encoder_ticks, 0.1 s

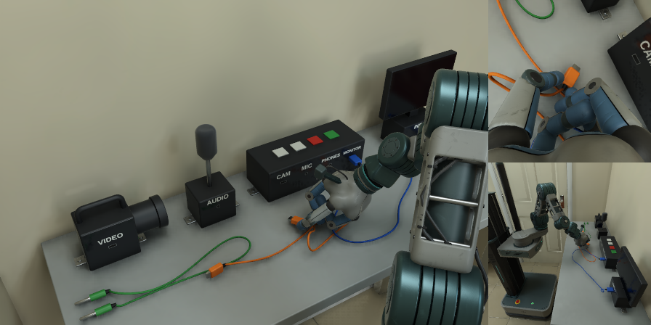R joints -44 87 29 120 -44 25 44, 560 58 24, 41 48 -78, 48 -84 -26, 10, tips 0 -25 162, -15 0 129, 0 4 151, 22 0 97. Torso joints 512. Base. Camera -98 526 785, 72 -34 -60, -44 -90 -2
1548,3033,2374,3417,1548,2331,2547,10,0,-25,162,-15,0,129,0,4,151,22,0,97,512,0,0,2048

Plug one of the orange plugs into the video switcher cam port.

1511,3052,2328,3455,1603,2298,2570,0,0,-9,155,-18,0,127,0,-15,137,23,0,98,512,0,0,2048
